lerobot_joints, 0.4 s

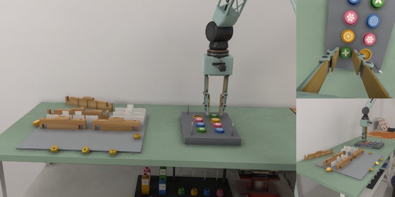R joints 26 28 122 0 31 27, 587 -274 67, 0 0 -100, 80 61 0, 45. Torso joints 22. Base. Camera -81 958 530, 62 -73 -29, -76 -65 0
{"j1.pos": 26.1, "j2.pos": 27.5, "j3.pos": 121.5, "j4.pos": -0.2, "j5.pos": 31.0, "j6.pos": 26.8, "grip.pos": 25, "t1.pos": 21.8, "forward.pos": 0.0, "left.pos": 0.0, "turn_left.pos": 0.0}

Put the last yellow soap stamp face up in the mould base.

{"j1.pos": 26.1, "j2.pos": 23.7, "j3.pos": 119.4, "j4.pos": -0.2, "j5.pos": 37.0, "j6.pos": 26.8, "grip.pos": 25, "t1.pos": 21.8, "forward.pos": 0.0, "left.pos": 0.0, "turn_left.pos": 0.0}
